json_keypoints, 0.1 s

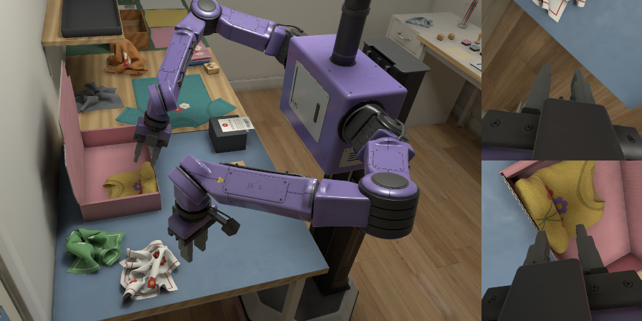R 565 -99 125, 29 -1 -96, 93 -24 29, 38. L 512 293 179, 0 -1 -100, -85 -52 0, 30. Base. Camera 631 825 896, -28 -71 -64, -95 31 7
{"right": {"points": [530.0, -97.9, 239.5, 538.3, -92.0, 116.4, 592.2, -106.1, 133.1]}, "left": {"points": [511.8, 293.4, 299.0, 491.0, 279.6, 179.0, 533.4, 305.7, 179.0]}, "base": [0.0, 0.0, 0.000]}

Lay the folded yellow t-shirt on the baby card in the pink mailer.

{"right": {"points": [533.1, -97.7, 242.8, 540.4, -87.4, 119.7, 594.2, -110.0, 135.9]}, "left": {"points": [512.1, 293.7, 298.7, 491.2, 279.9, 178.7, 533.6, 305.9, 178.6]}, "base": [-0.1, 0.0, -0.001]}
